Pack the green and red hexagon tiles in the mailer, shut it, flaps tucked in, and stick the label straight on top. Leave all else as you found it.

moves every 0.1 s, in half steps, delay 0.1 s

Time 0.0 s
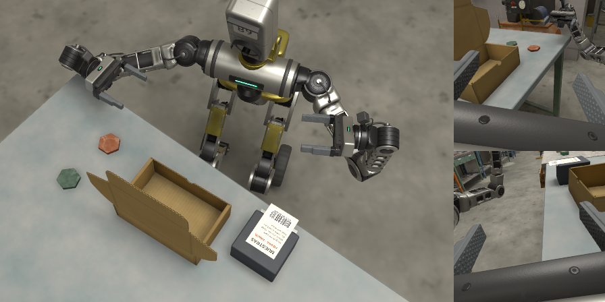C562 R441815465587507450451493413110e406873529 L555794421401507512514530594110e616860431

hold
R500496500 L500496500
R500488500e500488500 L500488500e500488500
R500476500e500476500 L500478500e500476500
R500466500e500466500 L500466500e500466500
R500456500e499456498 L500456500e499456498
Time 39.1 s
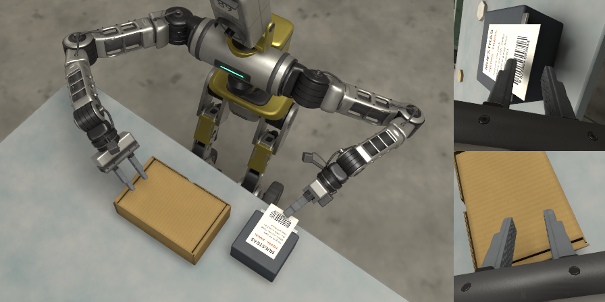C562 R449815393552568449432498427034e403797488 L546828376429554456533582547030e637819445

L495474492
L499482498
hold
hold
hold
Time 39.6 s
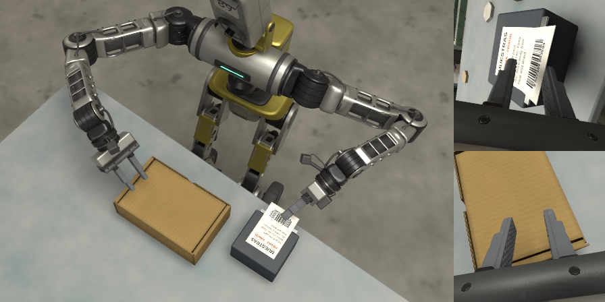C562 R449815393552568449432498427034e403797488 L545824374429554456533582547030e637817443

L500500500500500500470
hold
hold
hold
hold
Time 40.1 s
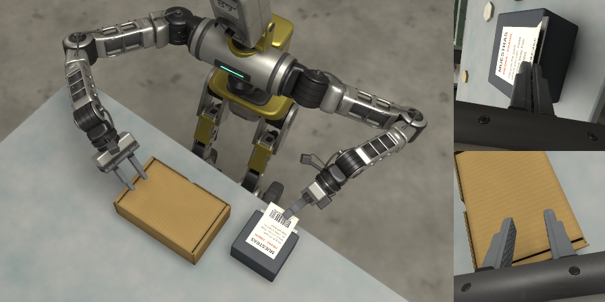C562 R449815393553568449432498427034e403797488 L545824374429554456533582547000e637817443

hold
L498478497
L494450494
L492422491500500500500
L486406490
L463412495
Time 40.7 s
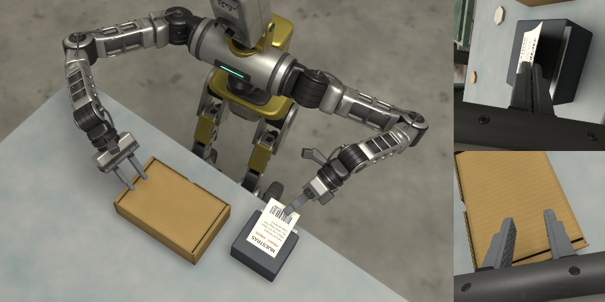C562 R449815393552568449432498427034e403797488 L543809373429554456533582548000e635812434

L435430506
L412460514
L399486520
L392498524
L391500527e441434441
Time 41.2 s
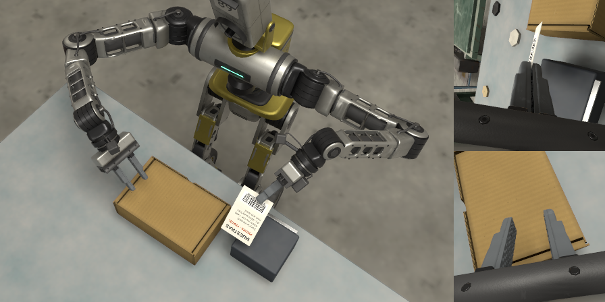C562 R449815393552568449432498427034e403797488 L519799376429554456533582548000e624796416

L393500526
L395498525
L394502523
L392500524
L393502526e397448466
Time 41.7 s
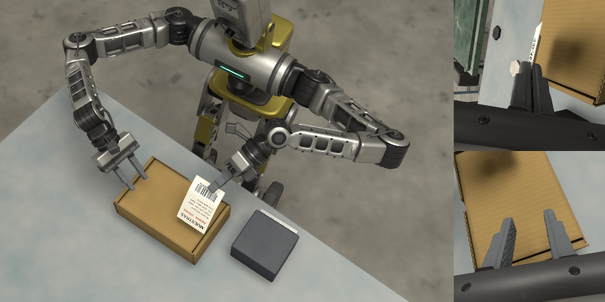C562 R449815393552568449432498427034e403797488 L490799383429554456533582548000e600779401

L401506523e402456477
L434518516
L469530508
L491524501
hold
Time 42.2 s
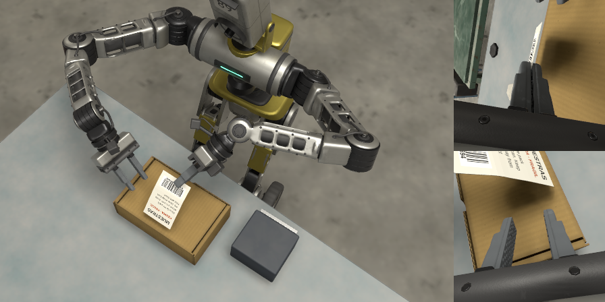C562 R449815393552568449432498427034e403797488 L474804387429554456532582548000e584775397

hold
hold
hold
hold
R510502494 L504514507
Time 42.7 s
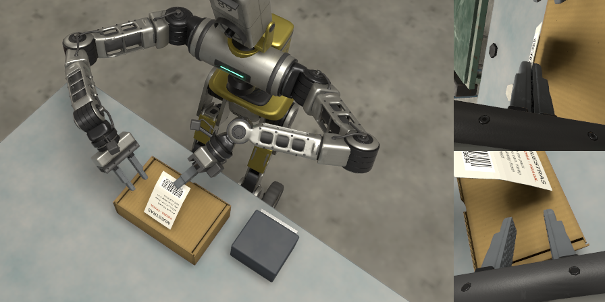C562 R449815393552568449432498427034e403797488 L474804387428554456533582547000e584775397

R521504484 L509532513
R533508474500502500500 L512546516500498500500
R545510466 L514552517
R553512461500502500500 L511550517
R555516460500502500500e526492459 L509548513
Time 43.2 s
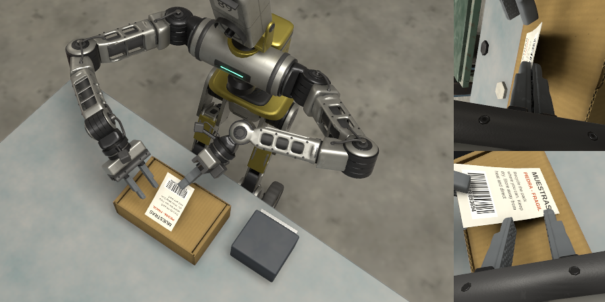C562 R459817385552568449431498428034e407797480 L477816391429554455532582548000e585780395

R546522468 L506542510
R534530476 L504534507
R521536484 L502518503
R512536490 L501506502
R507532496
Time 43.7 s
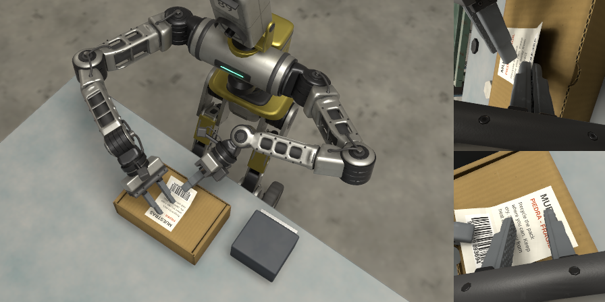C562 R468825379552568448431498428034e411798473 L478823393429554455532582548000e585784394

R506526498
R503524501 L500496500498500501500
hold
hold
hold
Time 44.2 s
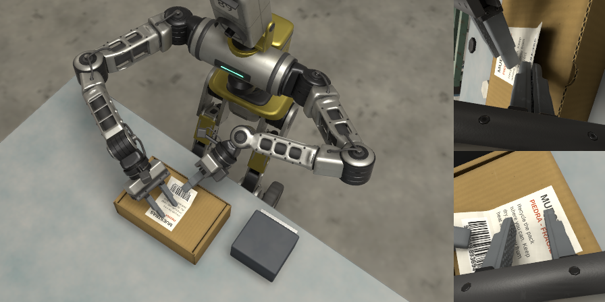C562 R469826378553566447430498428034e411800473 L478824393429555456533581549000e584784394

L499490498497500502512
hold
hold
hold
hold
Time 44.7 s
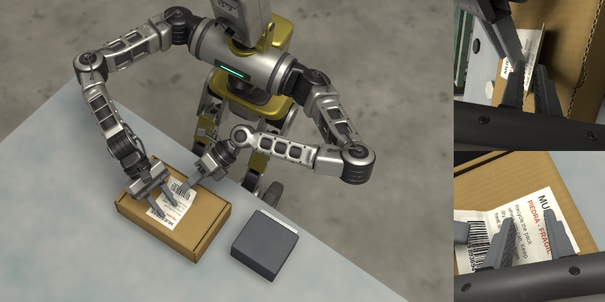C562 R469827379552567447431497428034e411800473 L478823393429553455532582547012e584784394

hold
hold
hold
hold
hold
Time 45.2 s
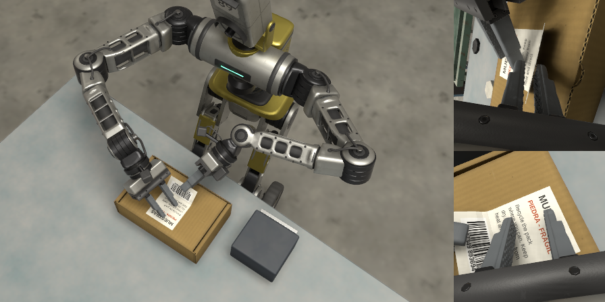C562 R469827379552567447431497428034e411800473 L478823393429554455532582547012e585784394

hold
hold
L500504496
hold
L499502498
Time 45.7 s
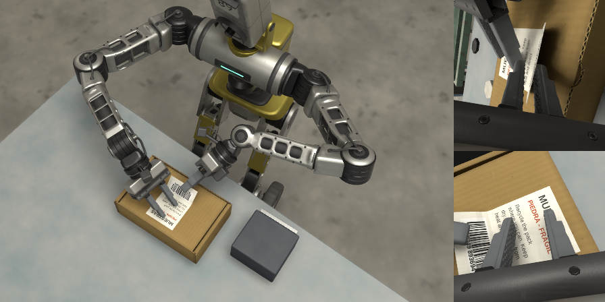C562 R469827379552567447431497428034e411800473 L478823393429554455532582547012e585784394

hold
hold
L512498511e510492505
L527494520e525488510
L546484516
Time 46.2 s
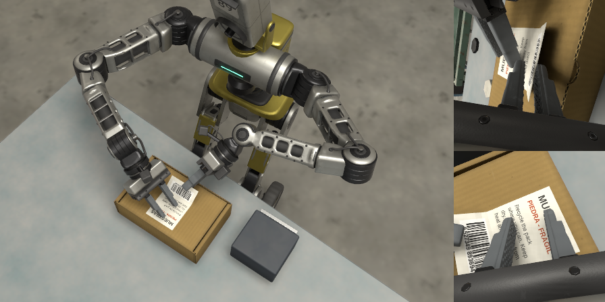C562 R469827379552567447431497428034e411800473 L481823395429554455532582547012e587783395

R498514501 L559474500
R502496506 L570464479
R509480513 L573458462
R525482536 L575456457
R536500556498502501500 L571456462
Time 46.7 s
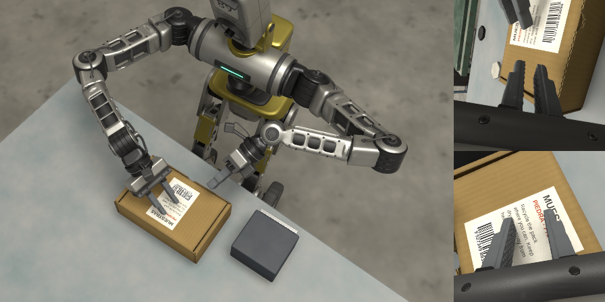C562 R471824382552568448431498428034e410797475 L500813389429554455532582547012e611787405

R526522540 L554466470
R509534513 L536478479
R500526500 L519490485
R498520501
R497520499504498502500 L499502498
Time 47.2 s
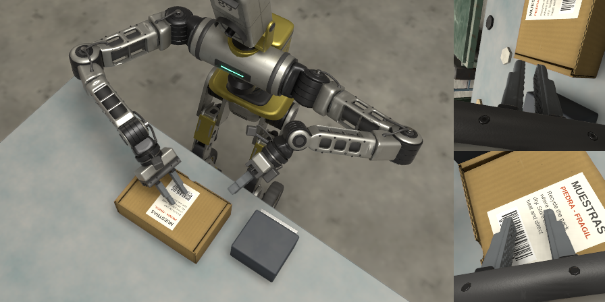C562 R475827388552566446430496429034e408798478 L509807385429554455532582547012e619792412

hold
hold
R500498500 L499502498500500500540
R496472505 L499502498500500500540
R481440522 L499500498500500500540
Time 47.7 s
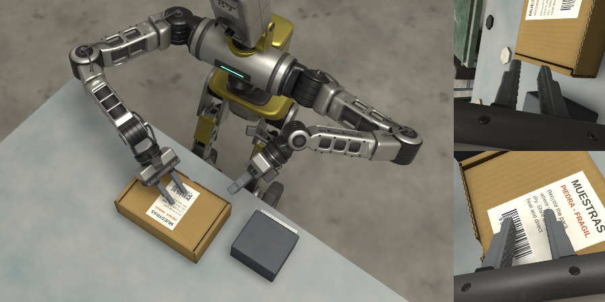C562 R474825388551568447430497428034e408797478 L509808384429554455532582547051e619792411

R462424544e479466545 L501498502500500500519
R450424558e472468561
R447432562
R457450551
R471466536
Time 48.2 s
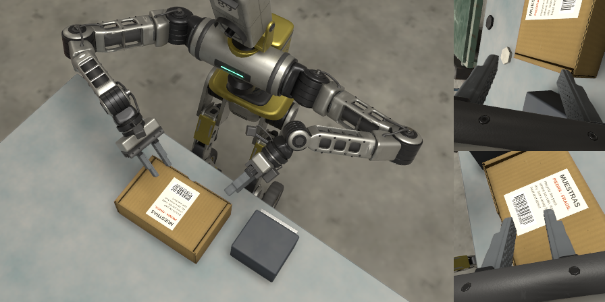C562 R462806402551568447430497429034e402790492 L509807385429554455532582547070e619792412

R486482519
hold
hold
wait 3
L500498500
hold
